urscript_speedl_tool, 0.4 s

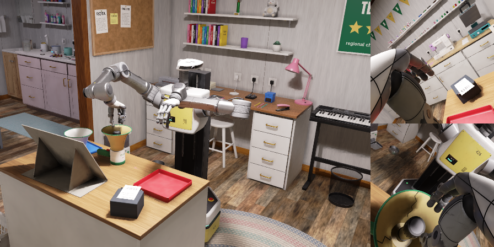R -353 641 1798, 0 100 0, 50 0 87, 48, tips 13 19 134, 26 83 135, 7 83 135, -10 44 71. L -91 583 1651, -15 87 -48, 26 50 83, 93, tips 10 3 134, 25 -106 136, 7 -105 135, -11 -107 131. Base. Camera 881, 1 33 94, 100 -3 0

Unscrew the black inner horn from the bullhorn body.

speedl(in_tool([0.003, 0.000, 0.011, 0.00, 0.00, 1.13]), a=5) # right
rq_move(134) # right
set_thumb([0.000, 0.000, 0.000]) # right
set_index([0.000, 0.000, 0.000]) # right
set_middle([0.000, 0.000, 0.000]) # right
set_ring([-0.003, 0.000, 0.000]) # right
speedl(in_tool([0.001, 0.000, 0.000, 0.00, 0.00, 0.00]), a=5) # left
rq_move(26) # left
set_thumb([0.000, 0.000, 0.000]) # left
set_index([0.000, 0.000, 0.000]) # left
set_middle([0.000, 0.000, 0.000]) # left
set_ring([0.000, 0.000, 0.000]) # left
set_base([0.000, 0.000, 0.000])
